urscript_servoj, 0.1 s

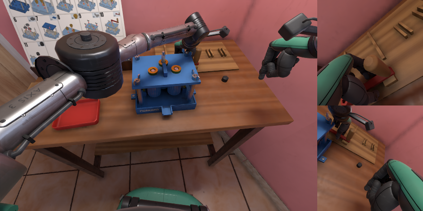R joints 128 78 -113 131 70 -68 55, 464 -243 992, 0 1 -100, 100 4 0, 0, tips 21 44 80, 18 48 125, 6 43 75, -10 40 66, -22 39 59. L joints 91 -8 -95 35 59 -65 64, 682 -51 855, -6 -1 -100, -98 -20 6, 32, tips 15 -23 124, 24 -70 126, 6 -70 125, -10 -40 66, -22 -39 60. Torso joints 226. Base. Head 6 46. Camera 141 9 1266, 58 8 -81, 11 -99 -2
servoj([2.2371, 1.3662, -1.9639, 2.2800, 1.2172, -1.1800, 0.9518]) # right
rq_move(255) # right
set_thumb([0.021, 0.044, 0.080]) # right
set_index([0.018, 0.048, 0.125]) # right
set_middle([0.006, 0.043, 0.075]) # right
set_ring([-0.010, 0.040, 0.066]) # right
set_little([-0.022, 0.039, 0.059]) # right
servoj([1.5901, -0.1467, -1.6577, 0.6139, 1.0271, -1.1291, 1.1208]) # left
rq_move(170) # left
set_thumb([0.015, -0.023, 0.124]) # left
set_index([0.024, -0.070, 0.126]) # left
set_middle([0.006, -0.070, 0.125]) # left
set_ring([-0.010, -0.040, 0.066]) # left
set_little([-0.022, -0.039, 0.060]) # left
set_torso([0.226])
set_base([0.000, 0.000, 0.0000])
set_head([0.1108, 0.8036])

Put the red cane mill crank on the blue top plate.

set_index([0.018, 0.047, 0.125]) # right
set_middle([0.006, 0.044, 0.075]) # right
set_ring([-0.010, 0.041, 0.066]) # right
servoj([1.5904, -0.1464, -1.6582, 0.6152, 1.0262, -1.1289, 1.1224]) # left
rq_move(179) # left
set_thumb([0.015, -0.026, 0.124]) # left
set_index([0.024, -0.067, 0.126]) # left
set_middle([0.006, -0.068, 0.125]) # left
set_ring([-0.010, -0.039, 0.066]) # left
set_little([-0.021, -0.039, 0.060]) # left
